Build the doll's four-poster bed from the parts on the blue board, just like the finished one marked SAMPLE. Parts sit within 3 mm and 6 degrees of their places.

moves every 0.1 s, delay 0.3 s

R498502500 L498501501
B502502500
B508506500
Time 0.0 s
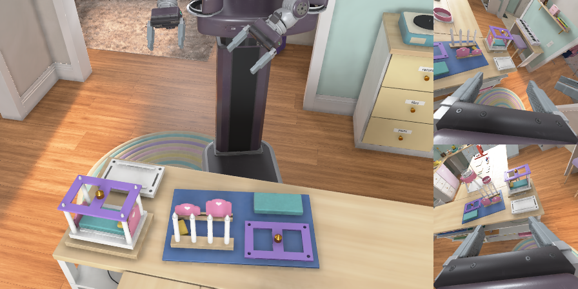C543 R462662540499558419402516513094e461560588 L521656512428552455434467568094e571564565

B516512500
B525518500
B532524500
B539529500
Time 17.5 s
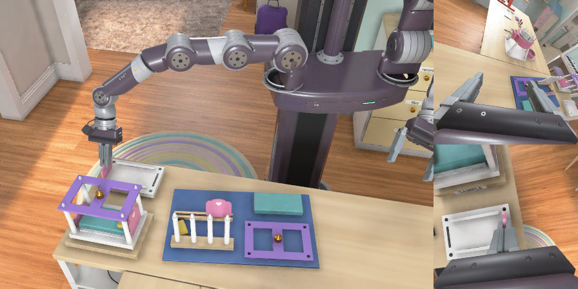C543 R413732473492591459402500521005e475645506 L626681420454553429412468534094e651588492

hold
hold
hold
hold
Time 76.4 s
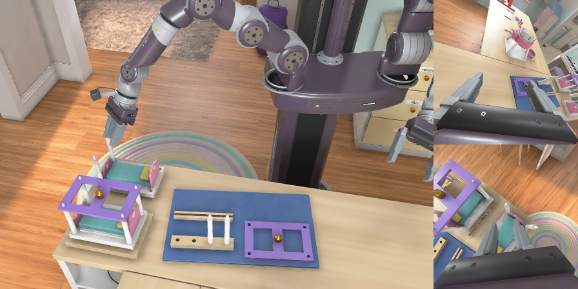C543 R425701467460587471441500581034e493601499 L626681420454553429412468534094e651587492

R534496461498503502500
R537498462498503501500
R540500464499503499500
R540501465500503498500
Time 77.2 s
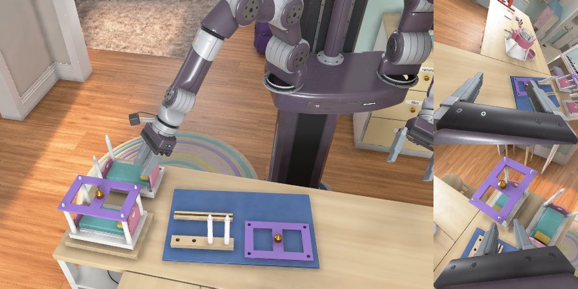C543 R454697434452583471448500586034e516598483 L626681420454553429412468534094e651587492

R547504472503503493500
R548505474504503492500
R546509476504502492500
R543512478503502492500
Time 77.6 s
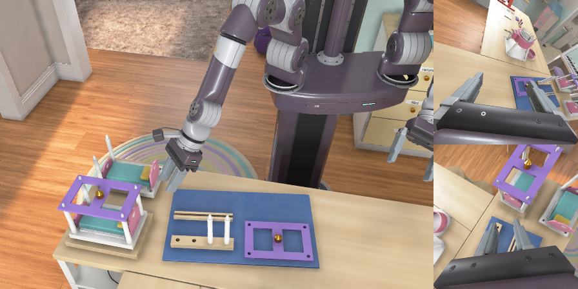C543 R473697421456586476451500587034e525595474 L626681420454553429412468534094e651587492

R532515484502501494500
R517517492501501496500
R506515497
R501510500
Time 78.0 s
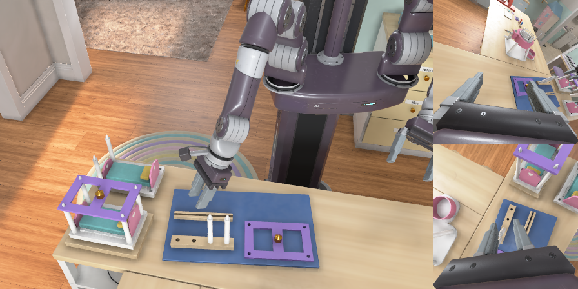C543 R493700410464592483455499589034e532596465 L626681420454553429412468534094e651587492

R499506501
hold
hold
R498509501
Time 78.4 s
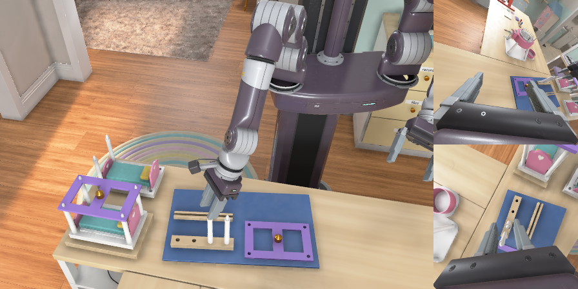C543 R498705407467593484456500590034e533599461 L626681420454553429412468534094e651587492

R498518502
R498523502501499500500
R499525501
R499521501
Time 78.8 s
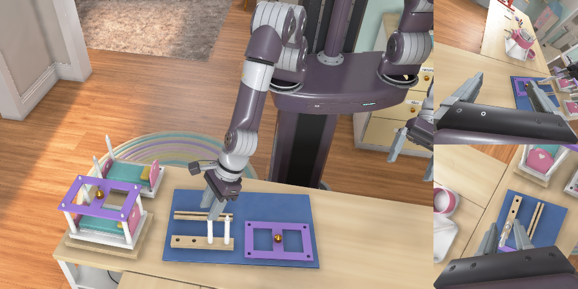C543 R498707407467593484456500590034e533600460 L626681420453553429412468534094e651587492

R500515501
R499508501
R499504501
hold
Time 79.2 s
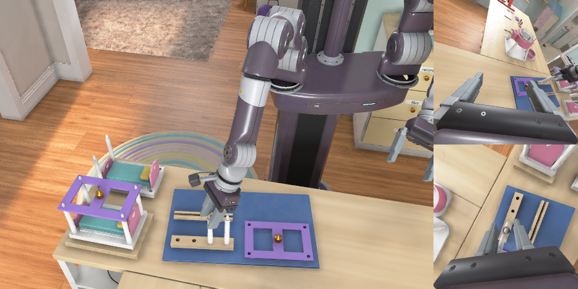C543 R498717408467593485455499589034e531607457 L626681420454553429412468534094e651587492

R499501501
R499500501499500500466
R499500501
hold
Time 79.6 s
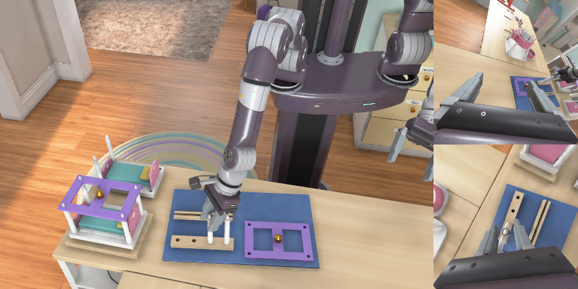C543 R498719408467593484455499589034e531609456 L626681420454553429412468534094e651587492

hold
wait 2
R499494501
R499487501
R499481501
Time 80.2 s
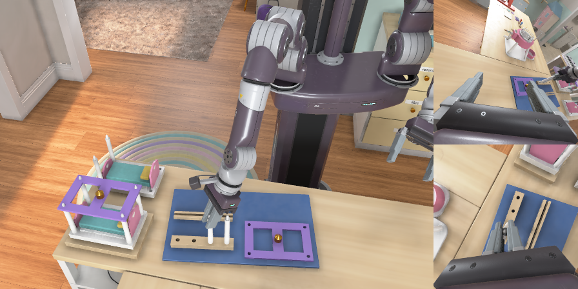C543 R498719408467593484455500589013e531609456 L626681420453553429412468534094e651587492

R497479502
R491481509500501500500
R482486517501502499500
R471490526501504499500
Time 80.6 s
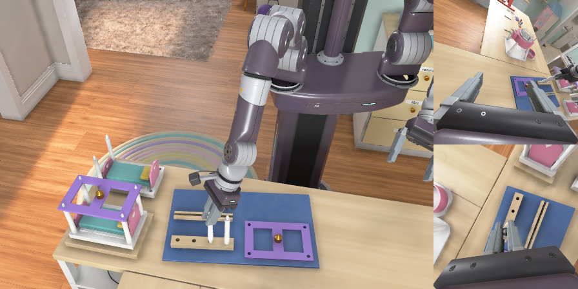C543 R498714407467593484455500589013e532605458 L626681420453553429412468534094e651587492

R463495534500505500500
R459497537500505500500
R458499539500505500500
R458500539501505500500
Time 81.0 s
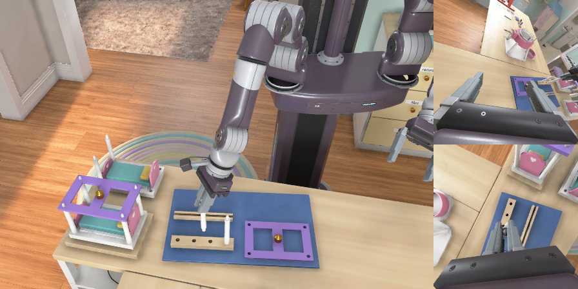C543 R491707414467593485458500591013e528599463 L626681420453553429412467534094e651587492

R458501540501505500500
R458503541500506501500
R459504540500506501500
R461505539500505501500
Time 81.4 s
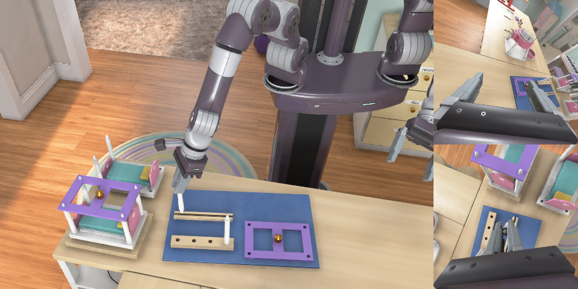C543 R475707429467593487464500593013e519597471 L626681420453553429412467534094e651587492

R464507537501505500500
R472510528501504500500
R481511518
R490509508500501501500
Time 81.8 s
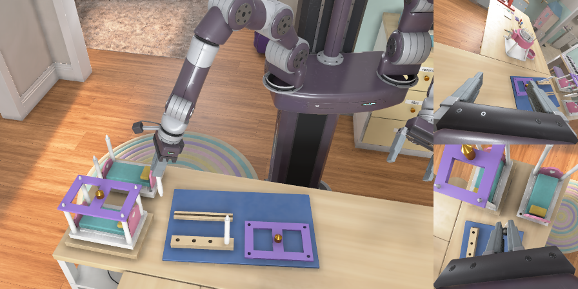C543 R458708446465593489472500596013e509598479 L626681420453553429412467534094e651587492

R495506503
R498503501
R498502501
hold
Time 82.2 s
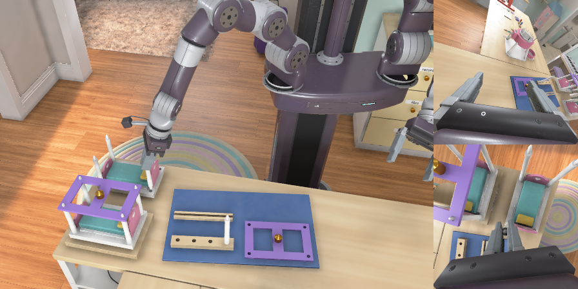C543 R450712454465593491475500597013e503602482 L626681420453553429412468534094e651587492

hold
hold
hold
hold
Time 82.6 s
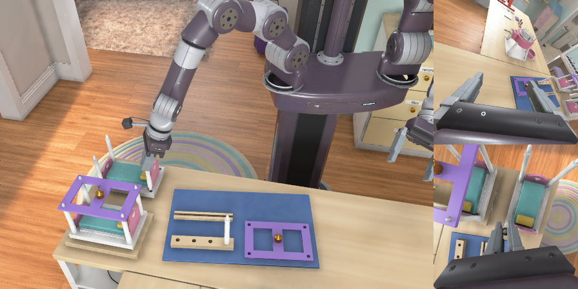C543 R450713454464593491476500597013e503603482 L626681420454553429412468534094e651587492

R498500500
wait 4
R498502501
R498503501
R498503500
R498502500
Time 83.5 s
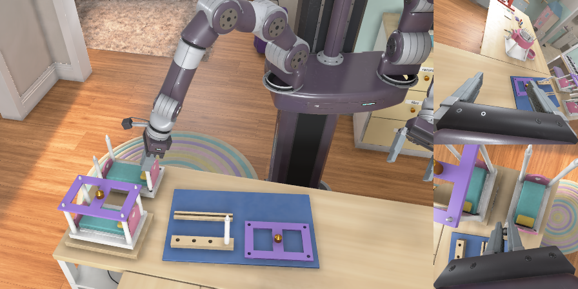C543 R450713454464593491476500597013e503603482 L626681420454553429412468534094e651587492

R498502501
R498502501
R498502501
R498502500
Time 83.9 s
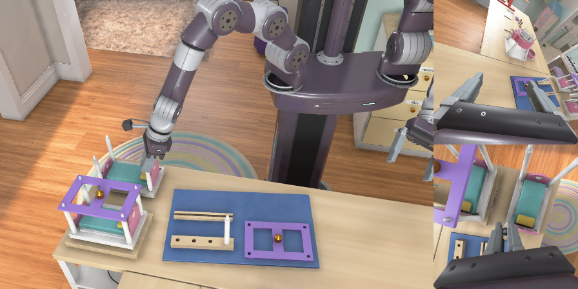C543 R450714454464593492476500597013e503604482 L626681420454553429412468534094e651587492

R498502500
R498504501
R498505501
R498506500
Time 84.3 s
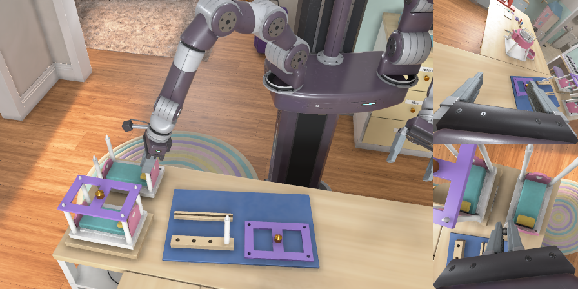C543 R450715454464593492476499597013e502604482 L626681420454553429412468534094e651587492

R498506500
R498505501
R499504501
R499502501500500500521
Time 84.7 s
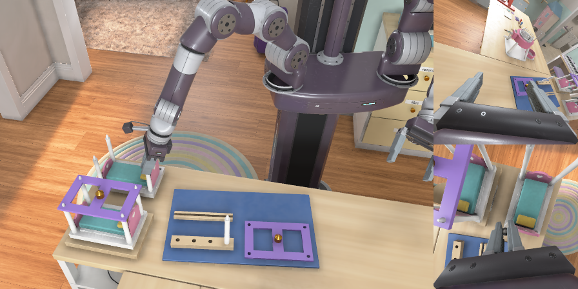C543 R450717454464593492476499597013e502606481 L626681420454553429412468534094e651587492

hold
hold
hold
hold
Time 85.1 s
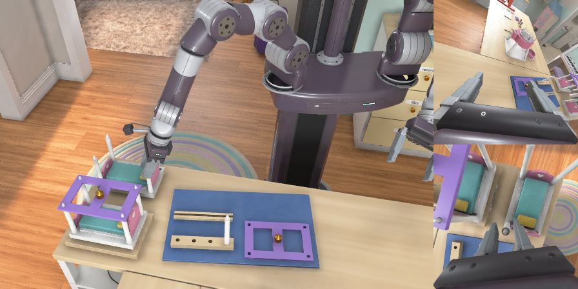C543 R450718454464593492476499597034e502607481 L626681420454553429412468534094e651587492

hold
R498491500
R500479499
R507470494499498499500
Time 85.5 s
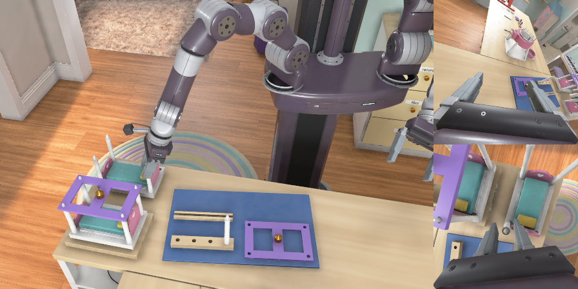C543 R450718454464593492476499597034e502607481 L626681420454553429412468534094e651587492

R517466488500496499500
R527470479500495499500
R535477472500493499500
R539484468500492499500
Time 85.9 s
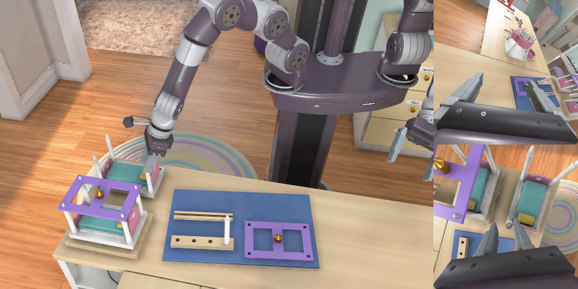C543 R453709452465593490474500597034e504601482 L626681420454553429412468534094e651587492

R541490466500492499500
R542495465500491499500
R541497465499491499500
R542500466499491499500
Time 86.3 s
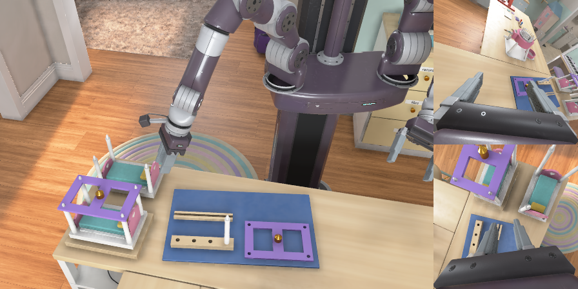C543 R468700440466593488465499594034e516592480 L626681420454553429412468534094e651587492

R542502465499491499500
R542504465499491499500
R543506466500490499500
R541509468500491499500
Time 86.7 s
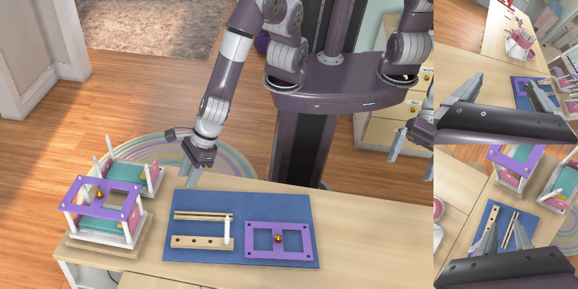C543 R486698426468593483453500588034e526590474 L626681420454553429412468534094e651587492

R537511471499492500500
R527513480499494500500
R517513488499495499500
R508510495
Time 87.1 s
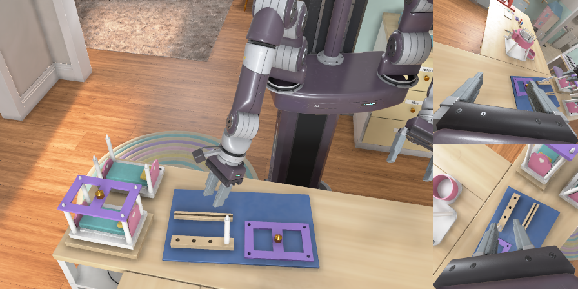C543 R503701412470593480443499582034e534592467 L626681420454553429412468534094e651587492

R502507498
hold
R499502501
hold
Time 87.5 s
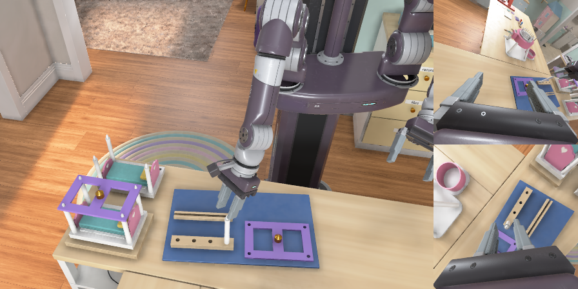C543 R510705407472593478438500578034e538596462 L626681420454553429412468534094e651587492

hold
hold
R499508502500500501500
R499517502
R499522501
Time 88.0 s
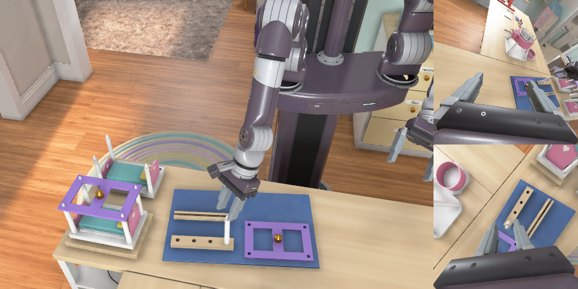C543 R510706407472593477438500578034e537596461 L626681420454553429412468534094e651587492

R499524501
R499520501
R499514501
R499508501
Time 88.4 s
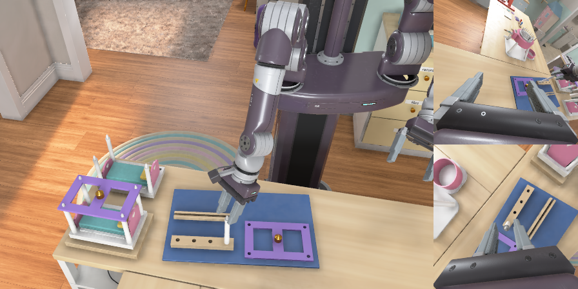C543 R510712407471593478438500578034e537601459 L626681420454553429412468534094e651587492

hold
R499501501
hold
R499501501500500500466
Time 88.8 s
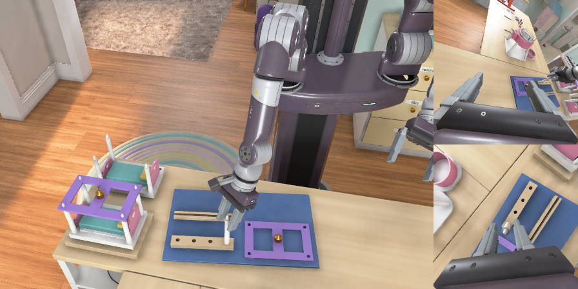C543 R510718407471593478438500578034e536606457 L626681420454553429412468534094e651587492

hold
hold
R499500502
hold
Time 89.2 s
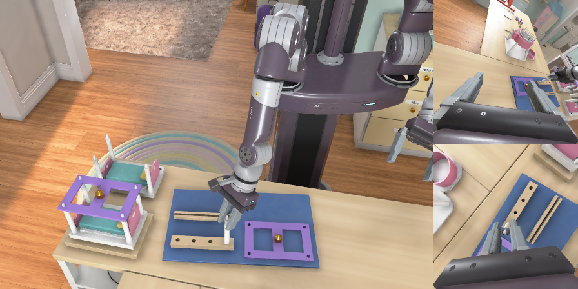C543 R510718407471593478438500578014e536606457 L626681420454553429412468534094e651587492

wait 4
R500501502
hold
hold
R499494501
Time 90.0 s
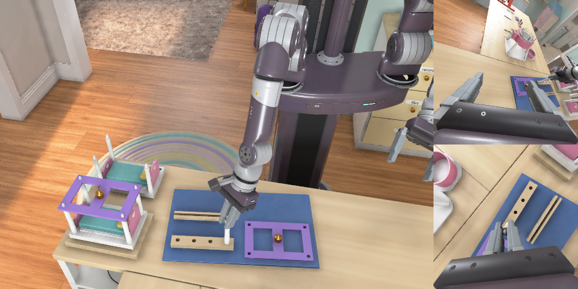C543 R510718407471593478438499578013e536606457 L626681420454553429412468534094e651587492

R499487502
R499479502
R498474504
R495474510500502500500
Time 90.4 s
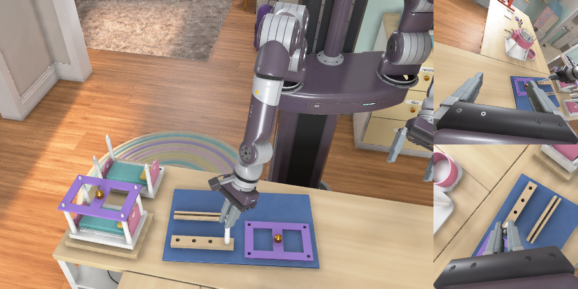C543 R510717407471593477438500578013e537605457 L626681420454553429412468534094e651587492

R492478519500503500500
R486485533500505500500
R481490544500507499500
R477493550500509499500
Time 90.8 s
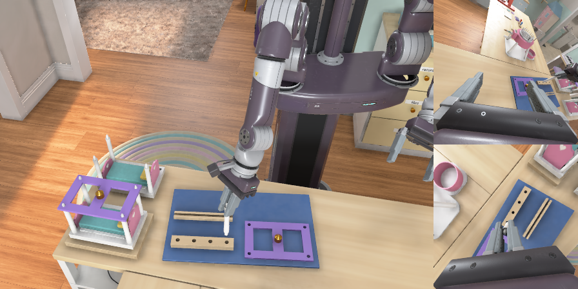C543 R509706409470593477439500579013e537597462 L626681420453553429412467534094e651587492

R476496551501510500500
R474498551501510500500
R472499550501510500500
R470499549501511500500
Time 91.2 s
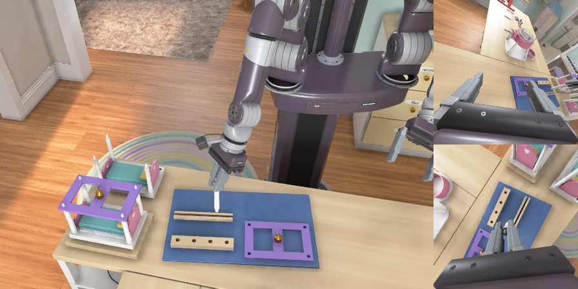C543 R501701427469593480448501585013e535590473 L626681420453553429412468534094e651587492

R467500547501511500500
R464500545501511500500
R461500543501512501500
R458501541501512501500
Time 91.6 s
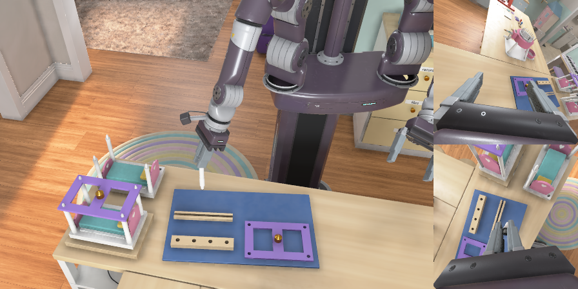C543 R490700448467593485461501592013e531587484 L626681420453553429412467534094e651587492

R457503539501513500500
R455505536501513500500
R455508534501512501500
R461513528500510501500
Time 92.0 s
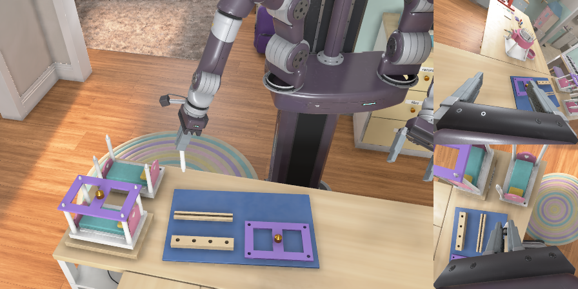C543 R474701465465593491477501597013e523587491 L626681420453553429412467534094e651587492

R470518520500508501500
R482520511501505501500
R491520505
R496514501
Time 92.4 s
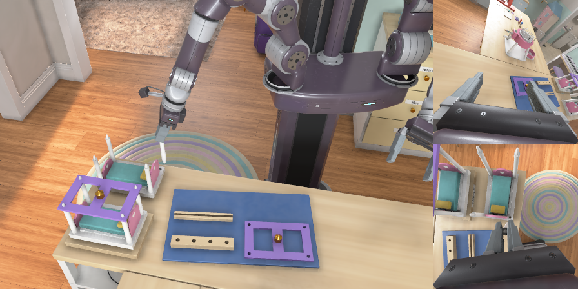C543 R458705478464593497493501600013e511591495 L626681420453553429412468534094e651587492

R498508500
R499504500
hold
R498501501
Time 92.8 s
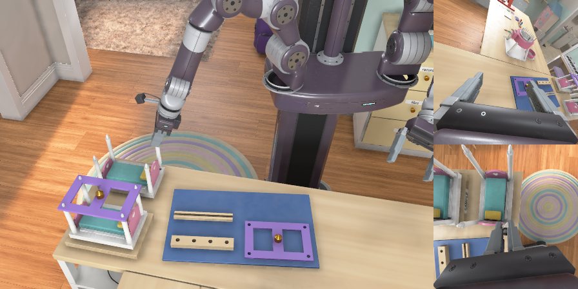C543 R455712479463593499496499600013e507598495 L626681420453553429412467534094e651587492

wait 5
R498500500
hold
hold
hold
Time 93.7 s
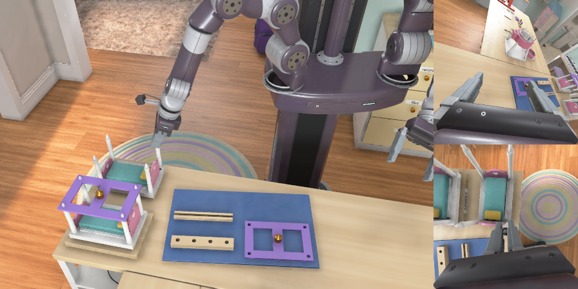C543 R455713479463593499496499600013e507599495 L626681420454553429412468534094e651587492

R498501500
R498502499
R498503498
R499503499
R499502500
R498502501
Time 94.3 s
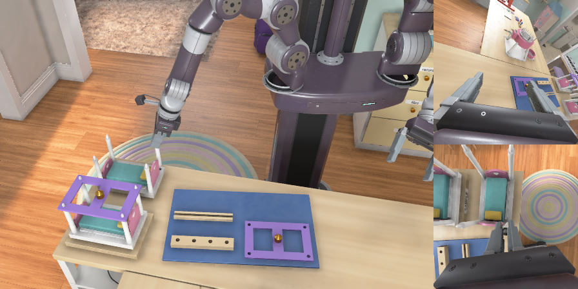C543 R455713479463593499496499600013e507599495 L626681420454553429412468534094e651587492

R498503501
hold
R499502501
R499502501
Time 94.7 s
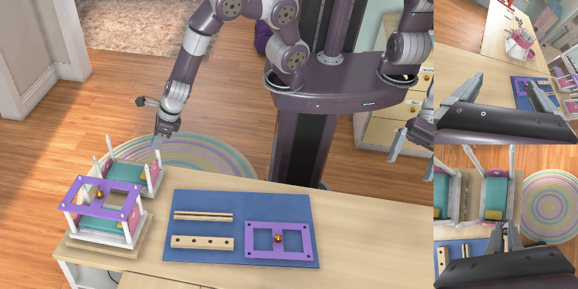C543 R455714478463593499496499600013e507600494 L626681420453553429412468534094e651587492

R498504501
R498505501
R499506501
R499506500
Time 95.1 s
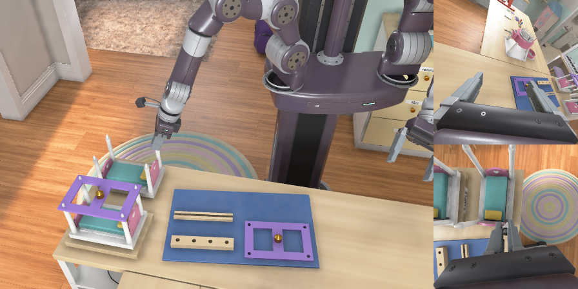C543 R455715478463593499496499600013e507601494 L626681420454553429412468534094e651587492

R498505500
R499504501
R499502501499500500521
R498501501
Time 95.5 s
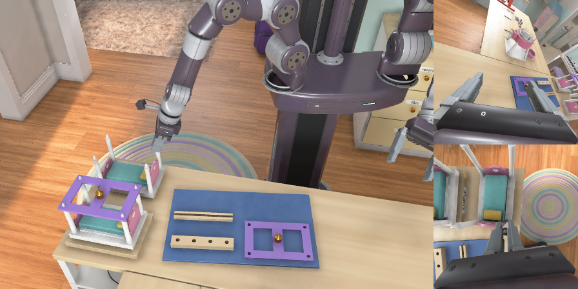C543 R455717478463593499496499600013e507603494 L626681420454553429412468534094e651587492

hold
hold
hold
hold
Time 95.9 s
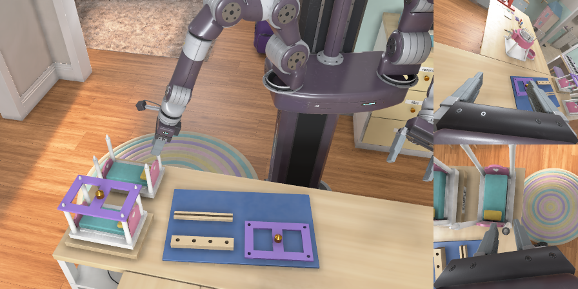C543 R455718478463593498496500600034e507604494 L626681420453553429412468534094e651587492

hold
hold
R499492501
R500483500
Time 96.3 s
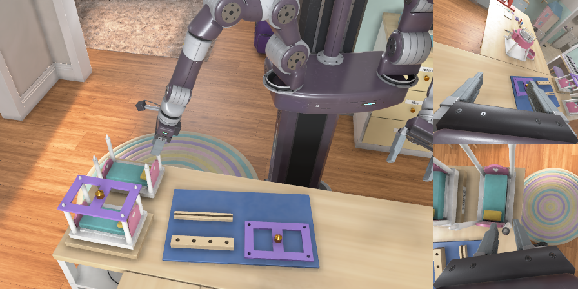C543 R455718478463593498496500600034e506604494 L626681420454553429412468534094e651587492

R505481497
R513485494
R526488487500499500500
R537490480500498500503
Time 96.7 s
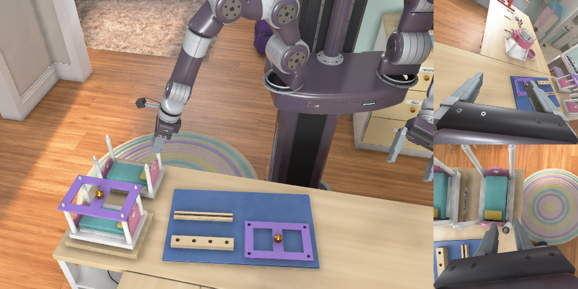C543 R455714478463593498496500600034e507601495 L626681420454553429412468534094e651587492

R544494476500497499500
R547497474500497499500
R547500474500497499500
R547501473500497499503
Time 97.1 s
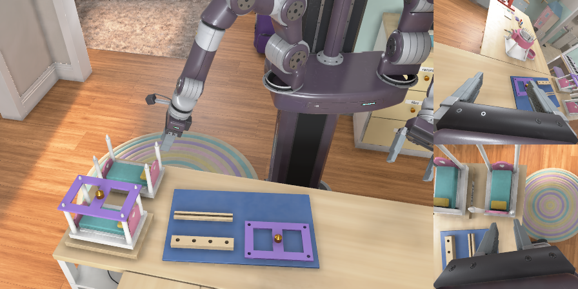C543 R466708473462593498495500600037e517595493 L626681420454553429412468534094e651587492

R546503472500497499500
R546504471499497499500
R545505470499496499500
R544506468499496499504
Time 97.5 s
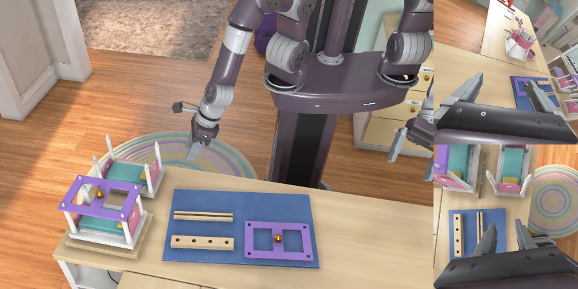C543 R486707462462593497490499600040e530593489 L626681420454553429412468534094e651587492

R544508467500497499500
R543509466500497498500
R541510465500497498500
R540511465499497499500
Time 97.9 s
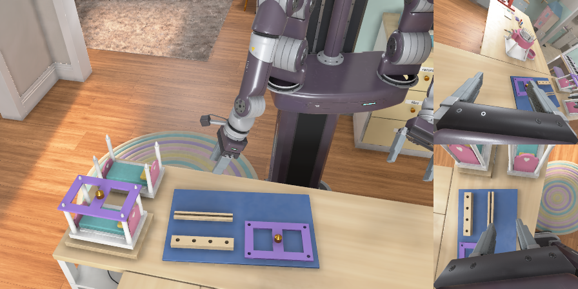C543 R505708449462592495486499599044e540594483 L626681420454553429412468534094e651587492

R539513464499497499500
R538515463499497499500
R537519463500497499500
R535523465500497498500
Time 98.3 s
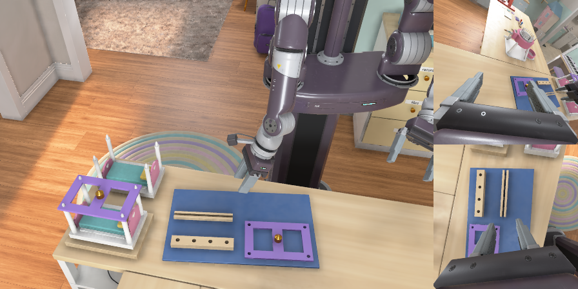C543 R523712434462592495482498598044e548598473 L626681420454553429412468534094e650587492

R531529469499497498500
R525532474499497499500
R516529483
R508524492
